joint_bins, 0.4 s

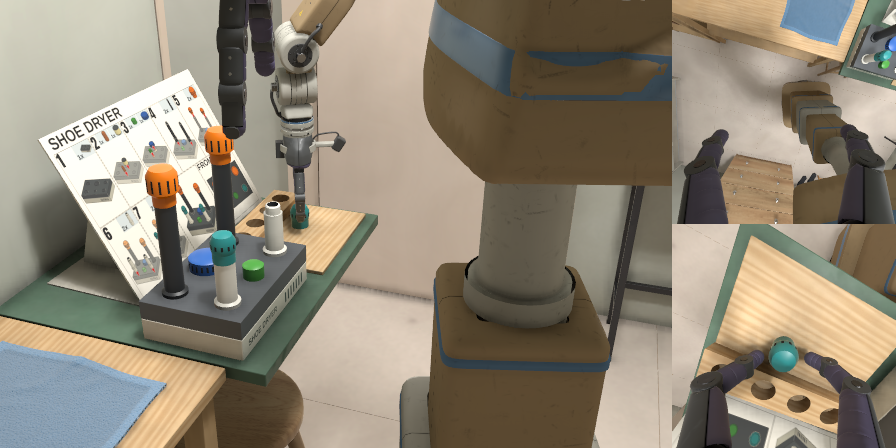R joints 58 49 -119 56 -33 9 9, 316 -514 47, 0 0 -100, -13 99 0, 46, tips 0 -31 146, 0 32 147. L joints 129 36 -90 134 -84 38 -81, 266 221 502, 0 0 -100, 0 -100 0, 126, tips 0 75 146, 0 -74 147. Torso joints 661. Base. Camera 169 769 666, 5 -89 -45, -100 -6 -1

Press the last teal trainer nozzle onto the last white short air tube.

125 124 128 121 130 131 128 90 128 129 128 128 126 129 128 128 128 128 128 128 128 255 128 128 128 128 128 128 128 128 128 128
